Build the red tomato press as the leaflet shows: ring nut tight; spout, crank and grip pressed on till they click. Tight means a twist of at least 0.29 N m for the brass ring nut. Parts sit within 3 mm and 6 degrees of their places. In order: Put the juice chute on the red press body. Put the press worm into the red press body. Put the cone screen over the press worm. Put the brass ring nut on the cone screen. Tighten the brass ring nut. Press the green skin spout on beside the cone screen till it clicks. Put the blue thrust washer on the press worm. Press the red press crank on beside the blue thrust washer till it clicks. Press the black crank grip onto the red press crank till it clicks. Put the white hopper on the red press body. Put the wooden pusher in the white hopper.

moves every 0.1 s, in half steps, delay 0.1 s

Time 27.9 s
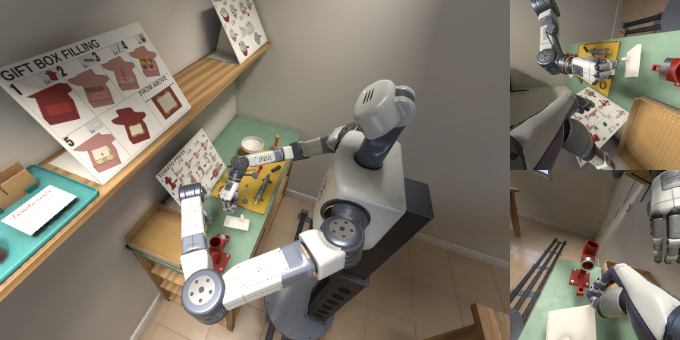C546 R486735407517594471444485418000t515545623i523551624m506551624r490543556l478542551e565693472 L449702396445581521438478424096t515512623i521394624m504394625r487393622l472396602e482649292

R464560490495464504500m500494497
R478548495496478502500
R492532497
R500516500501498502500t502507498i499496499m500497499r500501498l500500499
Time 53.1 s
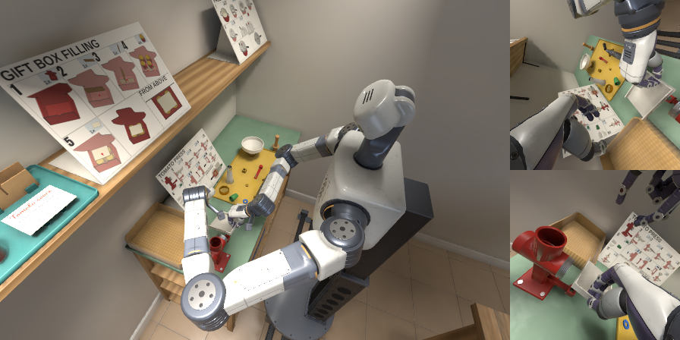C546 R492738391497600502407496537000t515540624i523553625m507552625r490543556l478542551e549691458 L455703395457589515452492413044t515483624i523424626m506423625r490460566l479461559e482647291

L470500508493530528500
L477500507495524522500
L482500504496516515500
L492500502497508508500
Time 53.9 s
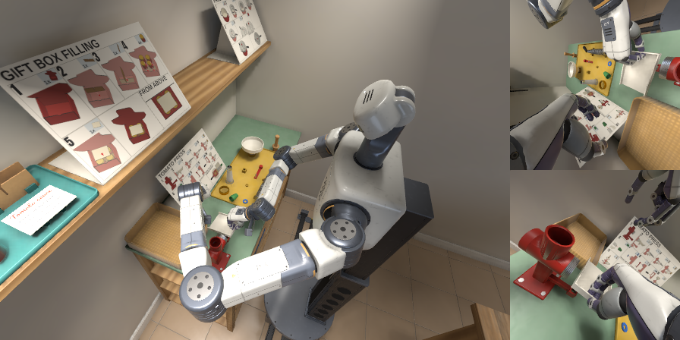C546 R492739390496600504407495536000t515540624i523553625m507552625r490543556l478542551e549691457 L449702397445581521438477425044t515483624i523424626m506423625r490460566l479461559e481647293

R499508498500496500500
R498516496500492500500
R496522497498490501500
R496522497498490501500
R499514498
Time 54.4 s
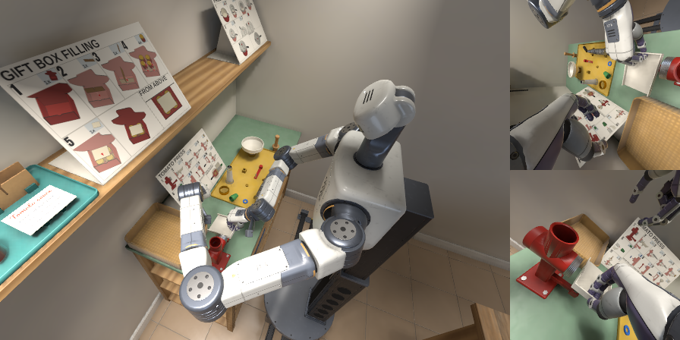C546 R491742390496600503405495532000t515540624i523553625m507552625r490543556l478542551e550692458 L449702397445581521438477425044t515483624i523424626m506423625r490460566l479461559e481647293

hold
R500500500m498491495
hold
hold
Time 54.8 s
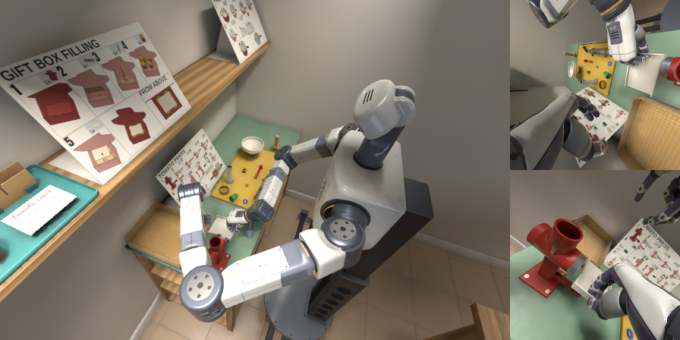C546 R491743389496600503405495530000t515540624i523553625m507552625r490543556l478542551e550692458 L449702397445581521438477425044t515483624i523424626m506423625r490460566l479461559e481647293

R500504500500498500500
R502506499
R502508499
R500508500
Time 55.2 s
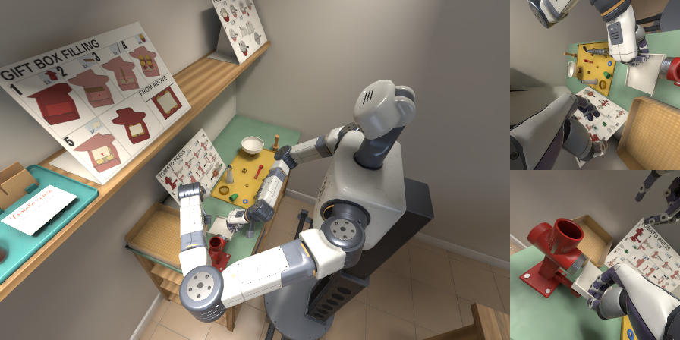C546 R492744389496600503404495529000t515540624i523553625m506552625r490543556l478542551e550692458 L449702397445581521438477425044t515483624i523424626m506423625r490460566l479461559e481647293

R499510498
R499510498
hold
R499504498
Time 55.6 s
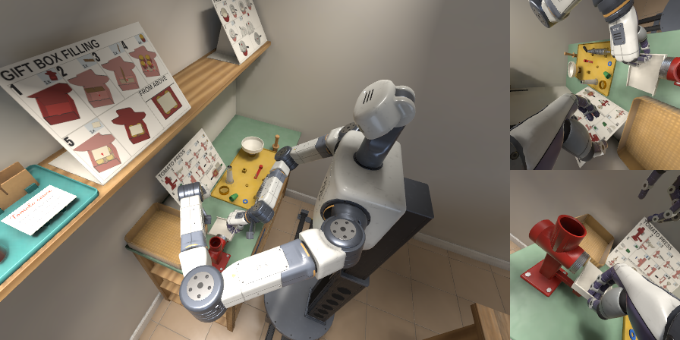C546 R492746389496600503404495529000t515540624i523553625m506552625r490543556l478542551e551693457 L449702397445581521438477425044t515483624i523424626m506423625r490460566l479461559e481647293

R501504502
R502504504
R501504502m500492496
R498504496
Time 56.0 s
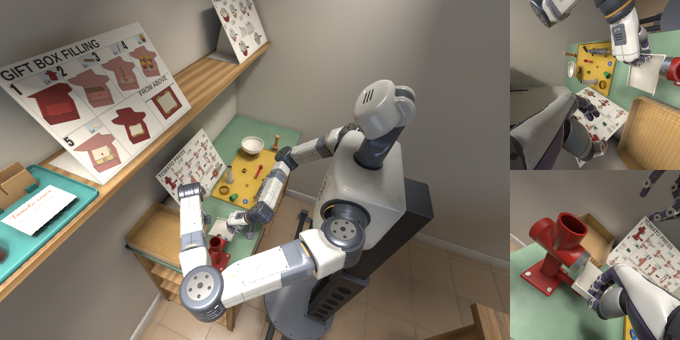C546 R492746389496600503404495529000t515540624i523553625m506552625r490543556l478542551e551693458 L449702397445581521438477425044t515483624i523424626m506423625r490460566l479461559e481647293

R499506498
R501504502
R502508504
R500510500m498491495
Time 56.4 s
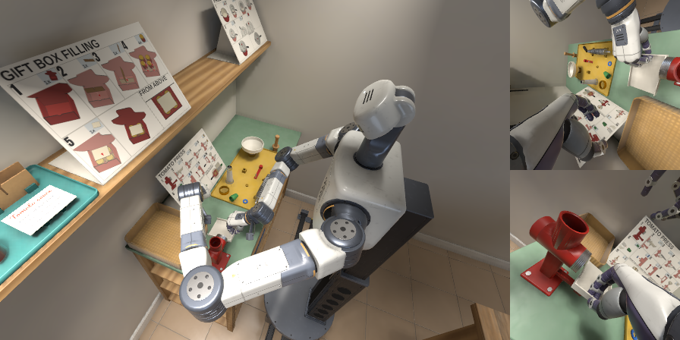C546 R492747389496600503404495529000t515540624i523553625m507552625r490543556l478542551e551693457 L449702397445581521438477425044t515483624i523424626m506423625r490460566l479461559e481647293

R500514500
R499514498
R500514500
R502512499m500492496
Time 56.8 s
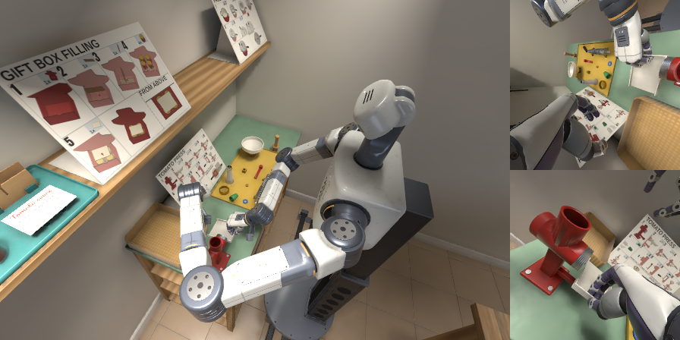C546 R491750389496600503404495529000t515540624i523553625m506552625r490543556l478542551e552694457 L449702397445581521438477425044t515483624i523424626m506423625r490460566l479461559e481647293

R502508499
hold
hold
R498504501
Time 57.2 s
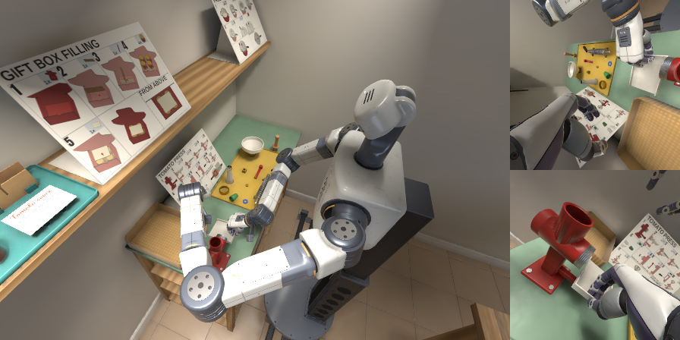C546 R492751389496600503404495529000t515539624i523553625m506552625r490543556l478542551e552694457 L449702397445581521438477425044t515483624i523424626m506423625r490460566l479461559e481647293

hold
R500500500
hold
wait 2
Rt500511496i499495498m499495498
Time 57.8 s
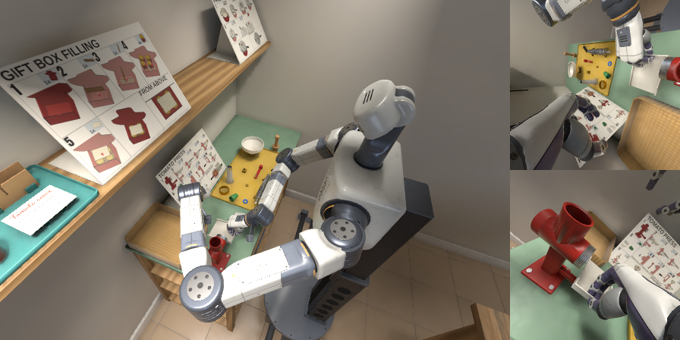C546 R492751389496600503404495529000t515539624i523553625m506552625r490543556l478542551e552694457 L449702397445581521438477425044t515483624i523424626m506423625r490460566l479461559e481647293

Rt500502500i500499500m500499500
Rt500498500i500502500m500502500
Rt500496500i500504500m500504500
Rt500493500i500508500m500510500r500499501l500499501
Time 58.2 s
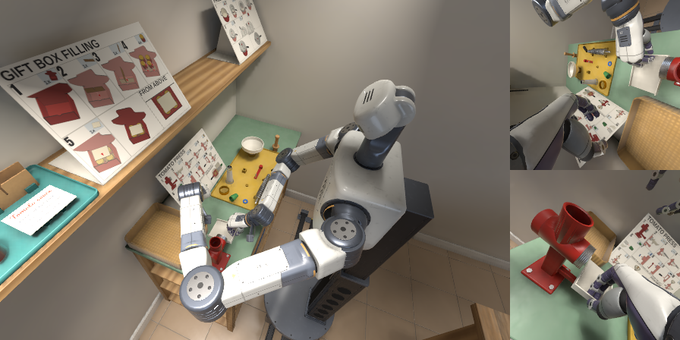C546 R492751389496600503404495529002t515537624i523555625m506554625r490543556l478542551e552694457 L449702397445581521438477425044t515483624i523424626m506423625r490460566l479461559e481647293

Rt500479499i500521500m500522499r500499502
Rt500480500i500521500m500523500r500498506l501498505
Ri500516500m500516500r500499504l501499503
Rr500497505l501499506
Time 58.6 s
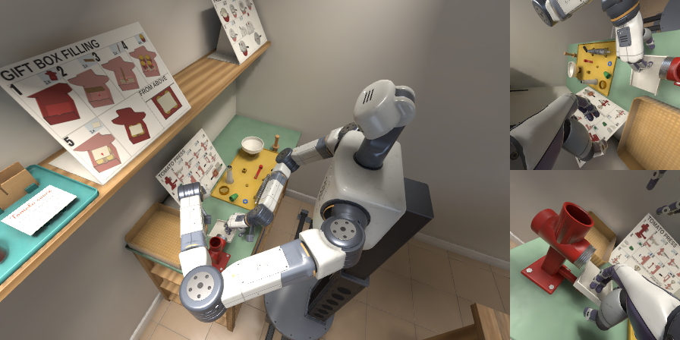C546 R492751389496600503404495529045t515517624i523576625m506577625r490541560l478540555e552694457 L449702397445581521438477425044t515483624i523424626m506423625r490460566l479461559e481647293

Rr500498504
Rl500499504
Rl500500502
R500494500r500501501
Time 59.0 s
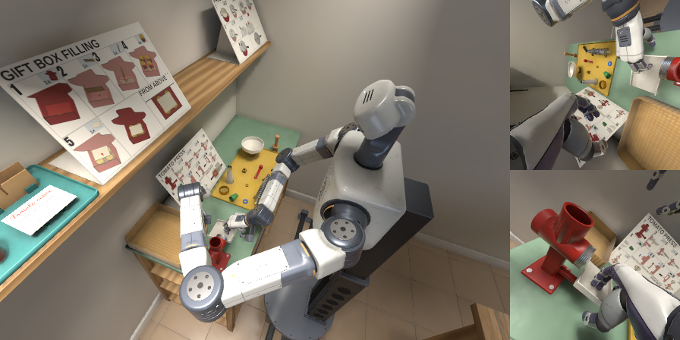C546 R492751389496600503404495529048t515515624i523578625m506578625r490539564l478539559e552694457 L449702397445581521438477425044t515483624i523424626m506423625r490460566l479461559e481647293

R500478500r500501501
R502458504r500501501
R508440512501500502500r500501501
R521444530502502504500e505482538
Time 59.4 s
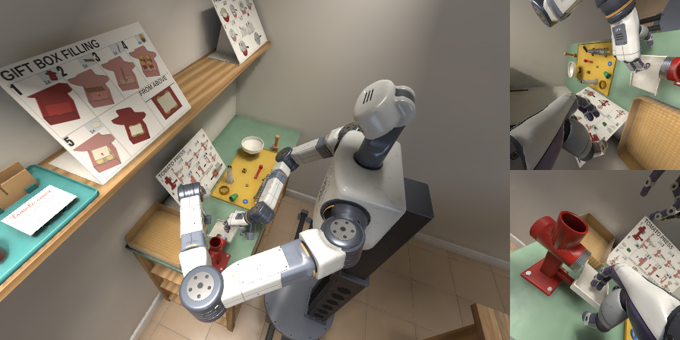C546 R492744390495600503404495529048t515515624i523578625m506578625r490540565l478539559e552693458 L449702397445581521438477425044t515483624i523424626m506423625r490460566l479461559e481647293

R537468560503502510500e529484561
R551496589504502513500e557488582
R558514603505504515500e576490590
R559518605505504515500e582484587
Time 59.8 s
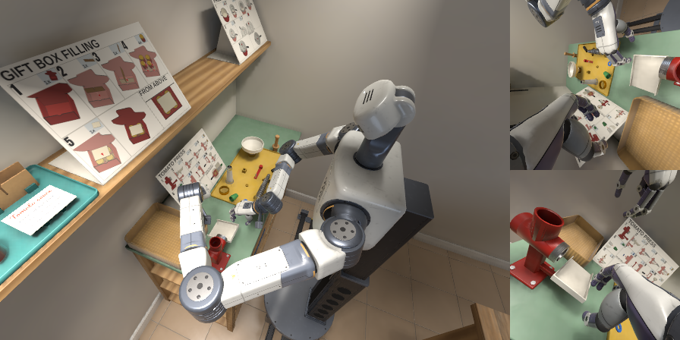C546 R500741404487599505406486530048t515515624i523578625m506578625r490540566l478539559e561690472 L449702397445581521438478425044t515483624i523424626m506423625r490460566l479461559e481647293

R558518603505504515500e586478583 L500500500
R558518603505502515500e591472579
R559518605505504515500e593466573
R559518605505504515500e594460566
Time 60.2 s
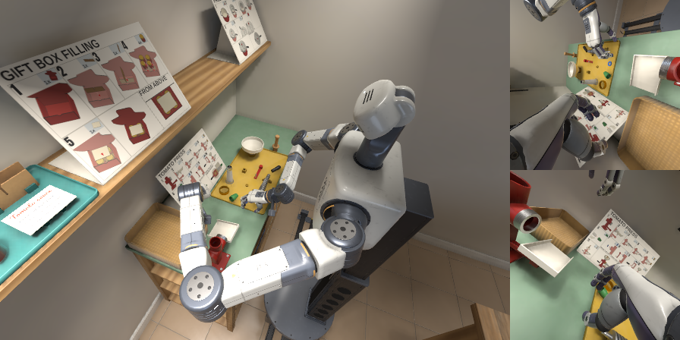C546 R511744424477597509408476532048t515515624i523578625m506578625r490540566l478539559e578685488 L449703397445581521438478425044t515483624i523424626m506423625r490460566l479461559e481647293

R559520605505504515500e592456558
R559518605506502517500e591452552
R558518603506504517500e590452544
R558518603505504515500e584448537
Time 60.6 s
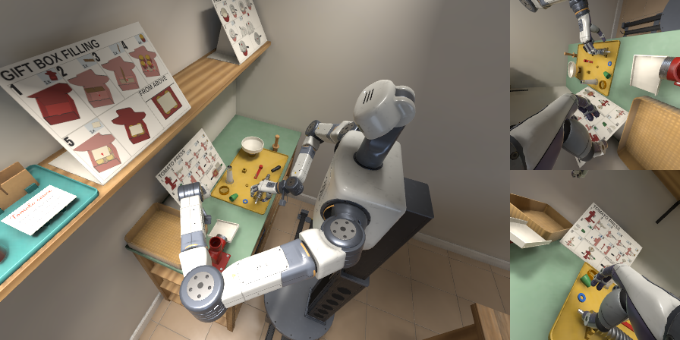C546 R522747445467594513412465532048t515515624i523578625m506578625r490540566l478539559e595676498 L449703397445581521438477425044t515483624i523424626m506423625r490460566l479461559e481647293

R558520603505504515500e576448530
R555518596504502513500
R542514573503502512500
R525508548502502508500
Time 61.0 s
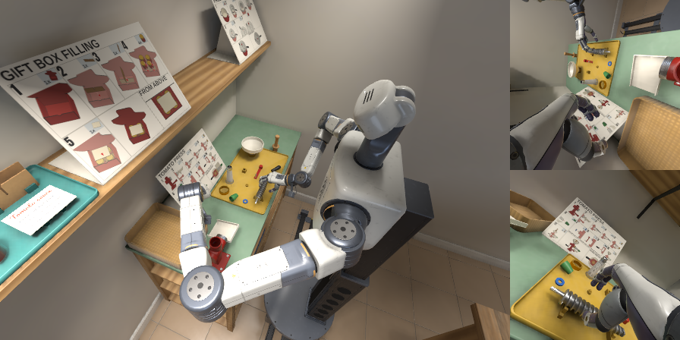C546 R532750463459590516416456533048t515515624i523578625m506578625r490540566l478539559e608667502 L449702397445581521438477425044t515483624i523424626m506423625r490460566l479461559e481647293

R510504522
hold
R500500500
hold
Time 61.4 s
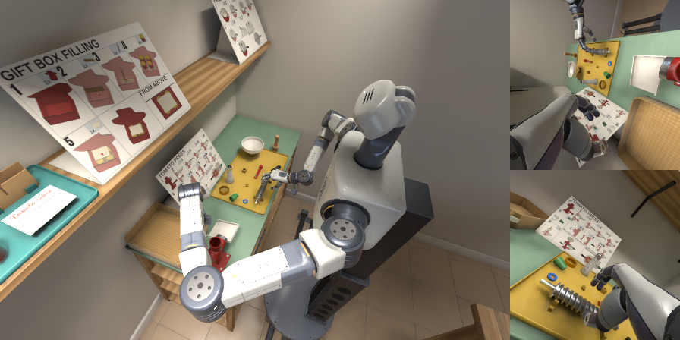C546 R534751465457589517418454533048t515515624i523578625m506578625r490540566l478539559e610666503 L449703397445581521438477425044t515483624i523424626m506423625r490460566l479461559e481647293

R500500500
R493518508
R483540515
R476556518
R475556517502500499500
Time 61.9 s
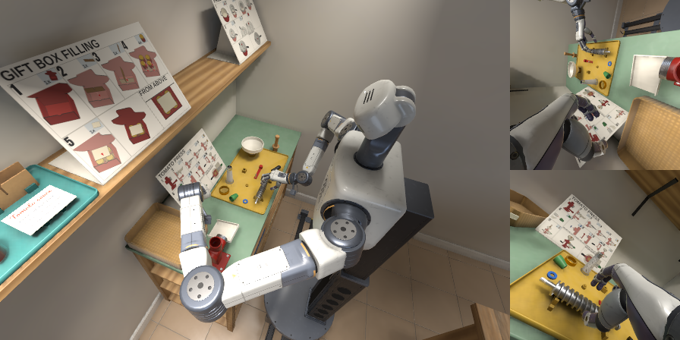C546 R532755467457589517418454533048t515515624i523578625m506578625r490540566l478539559e608670501 L449702397445581521438477425044t515483624i523424626m506423625r490460566l479461559e481647293

R477546513e472526489
R484536508e476518492
R489524505
R493518503
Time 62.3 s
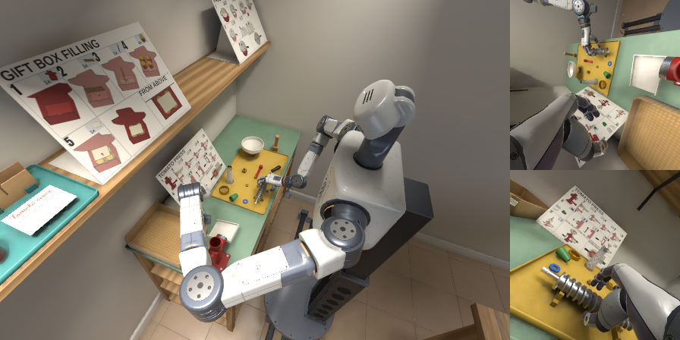C546 R528764470458589517417454533048t515515624i523578625m506578625r490540566l478539559e603674499 L449702397445581521438477425044t515483624i523424626m506423625r490460566l479461559e481647293

R496510502
hold
hold
Rt500504500i500497500m500497500
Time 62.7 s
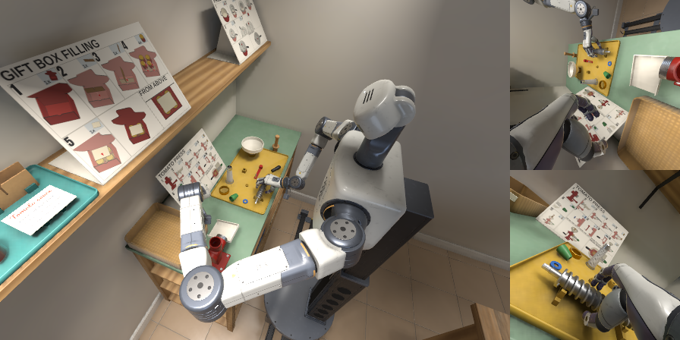C546 R527766470458589518417454533048t515515624i523578625m506578625r490540566l478539559e603675499 L449702397445581521438477425044t515483624i523424626m506423625r490460566l479461559e481647293

Rt500505500i500495500m500496500
Rm500496500
Rt500504500i500496500m500496500
Rt500504500i500496500m500496500
Rt500504500i500496500m500496500
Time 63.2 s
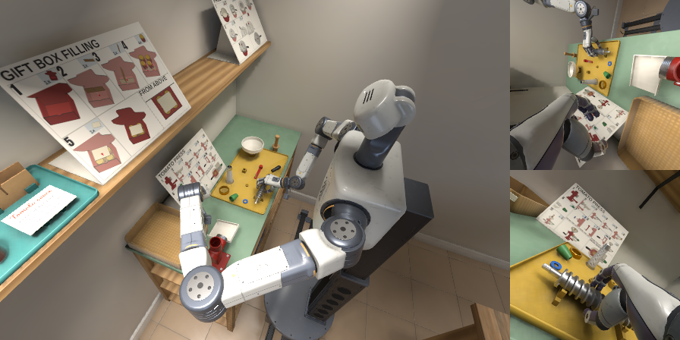C546 R527766470458589518417454533038t515520624i523573625m506573625r490540566l478539559e603675499 L449702397445581521438477425044t515483624i523424626m506423625r490460566l479461559e481647293

Rt500504500i500496500m500496500
Rt500499500i500496500m500496500
Rt500503500i500499500m500499500
Rt501514497i499495499m500495498r500500498l501500499
Rt503526492i499490497m500491496r500500497l501500497
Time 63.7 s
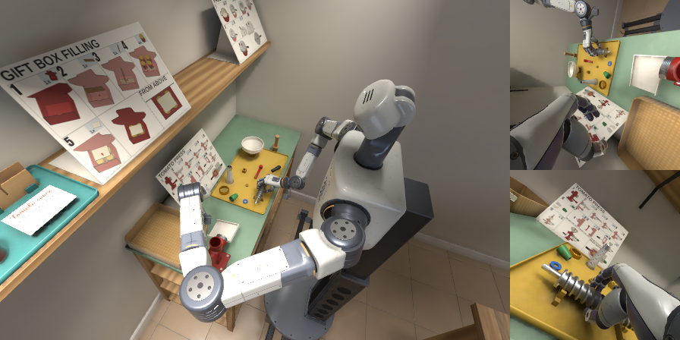C546 R527766470458589518417454533032t515522625i523570625m506570625r490540565l479539559e603675499 L449702397445581521438477425044t515483624i523424626m506423625r490460566l479461559e481647293

Rt503529490i499487496m499488495
Rt503527491r500500497
R500486500t502527491i498485496m499486495r500500497l500500498
R500472500l500500498
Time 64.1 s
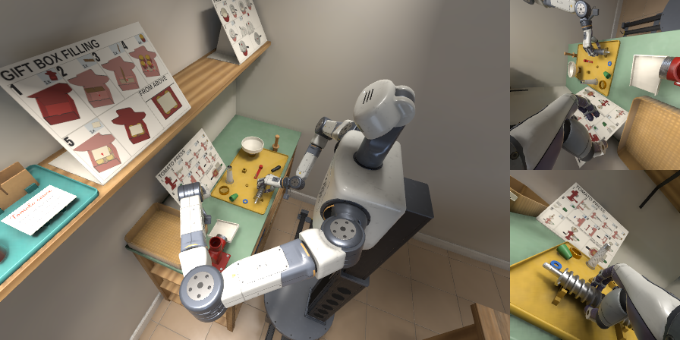C546 R527765470458589517417454533030t515525624i524569625m506570625r490540562l479540556e603674499 L449703397445581521438477425044t515483624i523424626m506423625r490460566l479461559e481647293

R499454498r500500497l500501498
R498440496
R490424483r500501497l500501498
R479408466e501468515
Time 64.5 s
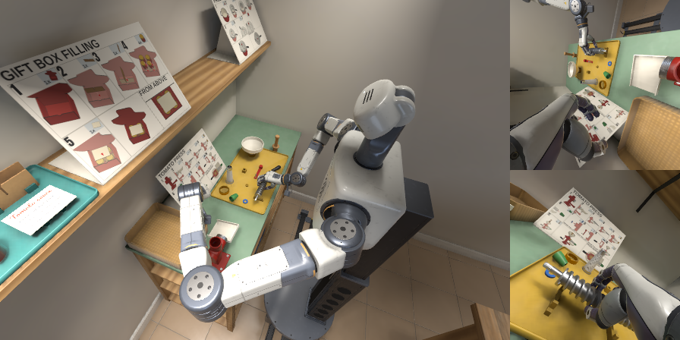C546 R526755469458589518417454533029t515525624i523569625m506569625r490540559l479541554e606669502 L449702397445581521438477425044t515483624i523424626m506423625r490460566l479461559e481647293

R469402448e485480510
R461404437r500501498l500501498
R453424425499500498500
R447442412
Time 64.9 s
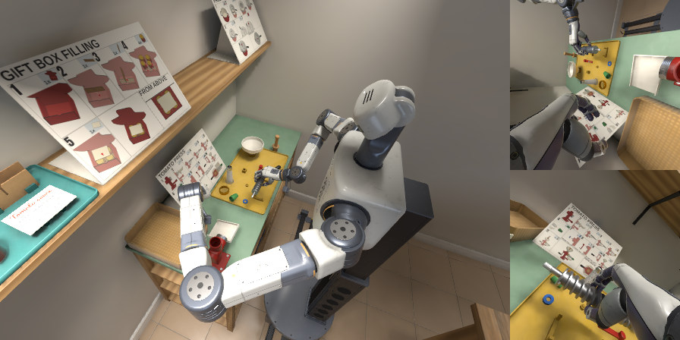C546 R519737458458589518417455533029t515525624i523569625m506569625r490542556l478542552e602667503 L449703397445581521438477425044t515483624i523424626m506423625r490460566l479461559e481647293

R442466401r499502499e415556465
R438484397e403564451
R435496396e400566439
R436500393e406564429
